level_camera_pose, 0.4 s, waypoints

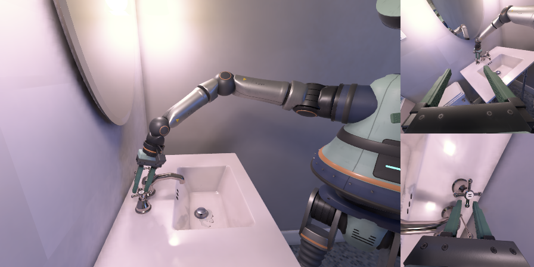R -206 395 559, -33 93 -15, -85 -36 -38, 26. L 342 72 294, -92 21 33, 39 29 87, 80. Camera 1318, 0 32 95, 100 0 0
R449599390467593485415464462026 L585518324408521533539529587080

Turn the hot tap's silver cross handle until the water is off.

R450594390467593485415464462027
